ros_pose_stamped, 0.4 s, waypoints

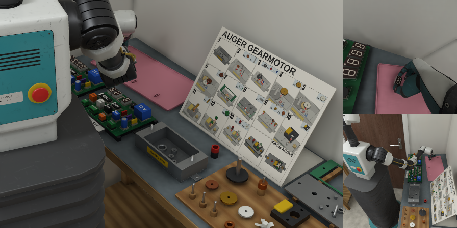R 586 -447 20, 0 0 -100, 98 -17 0, 14, tips 15 27 125, 15 68 125, 6 44 74, -9 40 66, -22 39 59. Base. Camera -1057 158 1039, 72 -37 -58, -42 -91 6
pose: {position: {x: 0.5861, y: -0.4474, z: 0.0203}, orientation: {x: -0.766, y: -0.643, z: 0.001, w: 0.001}}
gripper: {position: 0.0141}
thumb: {thumb_x: 0.0151, thumb_y: 0.0266, thumb_z: 0.1246}
index: {index_x: 0.0154, index_y: 0.0679, index_z: 0.1254}
middle: {middle_x: 0.0064, middle_y: 0.0436, middle_z: 0.0740}
ring: {ring_x: -0.0094, ring_y: 0.0402, ring_z: 0.0663}
little: {little_x: -0.0217, little_y: 0.0392, little_z: 0.0594}
base: {forward: 0.0000, left: 0.0000, turn_left: 0.000}

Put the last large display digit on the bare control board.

pose: {position: {x: 0.5860, y: -0.4476, z: 0.0203}, orientation: {x: -0.766, y: -0.643, z: 0.001, w: 0.001}}
gripper: {position: 0.0000}
thumb: {thumb_x: 0.0150, thumb_y: 0.0321, thumb_z: 0.1234}
index: {index_x: 0.0152, index_y: 0.0630, index_z: 0.1243}
middle: {middle_x: 0.0064, middle_y: 0.0437, middle_z: 0.0705}
ring: {ring_x: -0.0099, ring_y: 0.0402, ring_z: 0.0637}
little: {little_x: -0.0205, little_y: 0.0391, little_z: 0.0562}
base: {forward: -0.0001, left: -0.0001, turn_left: 0.000}
